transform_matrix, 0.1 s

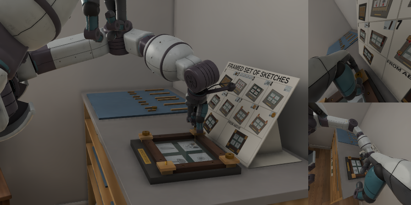R 342 -445 384, 0 0 -100, 71 71 0, 16, tips 24 32 133, 26 84 135, 8 55 93. L 747 -120 42, 0 2 -100, -27 -96 -2, 7, tips 24 -38 132, 26 -78 135, 9 -54 83. Base. Camera 167 -1109 427, 38 89 -24, 92 -39 0
right matrix: -0.708 0.707 -0.001 0.342 0.707 0.708 0.003 -0.445 0.003 0.002 -1.000 0.384; gripper: 0.016; thumb: 0.024 0.032 0.133; index: 0.026 0.084 0.135; middle: 0.008 0.055 0.093
left matrix: 0.963 -0.269 0.005 0.747 -0.269 -0.963 0.022 -0.120 -0.001 -0.022 -1.000 0.042; gripper: 0.007; thumb: 0.024 -0.038 0.132; index: 0.026 -0.078 0.135; middle: 0.009 -0.054 0.083
base: 0.000 0.000 0.000

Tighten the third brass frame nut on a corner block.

right matrix: -0.707 0.707 -0.001 0.342 0.707 0.707 0.002 -0.444 0.002 0.001 -1.000 0.384; middle: 0.009 0.055 0.093
left matrix: 0.747 -0.665 0.009 0.749 -0.665 -0.746 0.010 -0.118 0.000 -0.014 -1.000 0.043; gripper: 0.000; thumb: 0.024 -0.044 0.130; index: 0.027 -0.071 0.132; middle: 0.009 -0.054 0.080
